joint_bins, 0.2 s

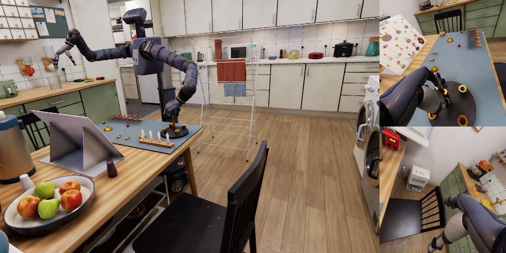R joints 85 19 -57 90 49 -103 55, 608 -59 1187, 0 0 -100, 100 0 0, 96, tips 15 -12 123, 21 106 124, 4 106 125, -13 107 122, -28 104 102. L joints -50 56 51 62 113 -91 -77, 164 633 868, -18 -34 -93, -89 46 1, 23, tips 14 -28 124, 23 -66 126, 6 -66 125, -10 -41 60, -22 -40 54. Torso joints 740. Base. Camera 719 1753 1270, -48 -80 -35, -84 53 -7

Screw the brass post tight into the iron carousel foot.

128 128 128 127 128 128 127 255 128 128 128 128 128 128 128 128 128 128 128 128 128 128 128 130 84 162 170 97 163 205 60 128 128 128 128 128 127 128 128 128 128 128 128 128 128 128 127 128 128 128
